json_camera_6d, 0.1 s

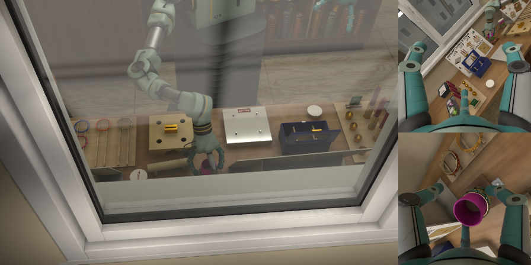R 38 132 1436, 16 90 39, -25 -35 90, 85, tips 0 -52 146, 41 28 146, -41 27 146. L 496 -433 1536, -47 74 -48, -86 -27 43, 142, tips 0 82 147, 71 -41 147, -71 -41 147. Base. Camera 1294, -2 -62 -78
{"right": {"position": [0.038, 0.132, 1.436], "rotation": [-0.953, 0.248, -0.172, -0.253, -0.348, 0.903], "gripper": 0.085, "thumb": [0.000, -0.052, 0.146], "index": [0.041, 0.028, 0.146], "middle": [-0.041, 0.027, 0.146]}, "left": {"position": [0.496, -0.433, 1.536], "rotation": [-0.190, -0.619, -0.762, -0.862, -0.266, 0.432], "gripper": 0.142, "thumb": [0.000, 0.082, 0.147], "index": [0.071, -0.041, 0.147], "middle": [-0.071, -0.041, 0.147]}, "base": [0.000, 0.000, 0.000]}

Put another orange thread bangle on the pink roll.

{"right": {"position": [0.037, 0.129, 1.431], "rotation": [-0.953, 0.248, -0.172, -0.253, -0.347, 0.903], "gripper": 0.088, "thumb": [0.000, -0.052, 0.146], "index": [0.045, 0.026, 0.146], "middle": [-0.045, 0.026, 0.146]}, "left": {"position": [0.496, -0.433, 1.536], "rotation": [-0.192, -0.619, -0.761, -0.862, -0.265, 0.433], "gripper": 0.142, "thumb": [0.000, 0.082, 0.147], "index": [0.071, -0.041, 0.147], "middle": [-0.071, -0.041, 0.147]}, "base": [0.000, 0.000, 0.000]}
